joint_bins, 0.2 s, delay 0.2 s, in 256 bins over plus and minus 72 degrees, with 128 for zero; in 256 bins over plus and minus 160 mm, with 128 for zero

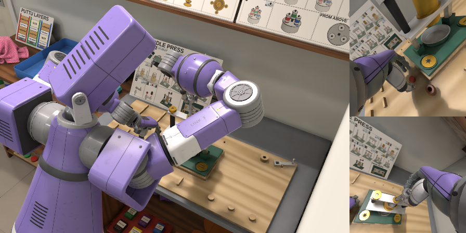R joints 136 38 -103 118 72 -86 96, 488 -104 307, 0 0 -100, 96 -27 0, 21, tips 16 29 124, 24 64 125, 6 65 125, -10 41 57. L joints 104 36 -118 118 27 -59 92, 448 57 50, 0 0 -100, -96 28 0, 45, tips 15 -17 124, 24 -76 125, 6 -77 125, -10 -40 66. Torso joints 472. Base. Camera -414 -585 1100, 65 39 -65, 52 -85 1

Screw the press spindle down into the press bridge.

136 115 115 113 148 125 155 16 128 128 128 128 128 128 128 128 128 128 128 128 128 128 128 128 128 128 128 118 128 128 128 128 128 128 128 128 128 128 128 128 129 128 128 128
